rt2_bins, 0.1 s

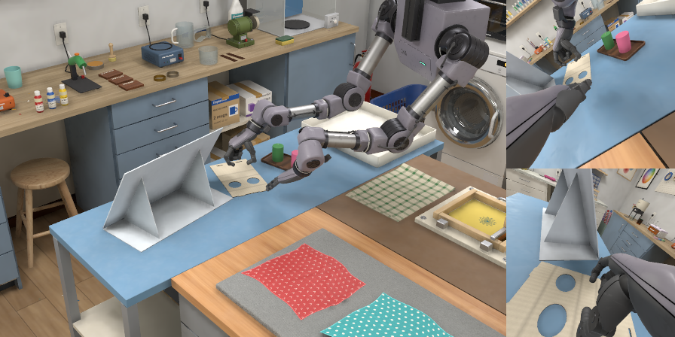R 658 -165 49, 3 22 -98, 99 -17 0, 27, tips 16 17 109, 24 76 109, 5 44 74, -11 40 66, -27 37 59. L 552 113 54, -9 6 -99, -39 92 9, 30, tips 56 -104 74, 30 -144 97, 5 -153 102, -20 -145 97, -44 -119 89. Base. Camera 1295 1854 1212, -28 -83 -49, -95 32 0

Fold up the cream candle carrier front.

0 128 138 128 128 130 130 182 128 128 128 128 128 128 128 128 128 128 128 128 128 128 128 127 122 128 127 126 123 176 128 128 128 128 128 128 128 128 128 128 128 128 128 128 128 128 128 128
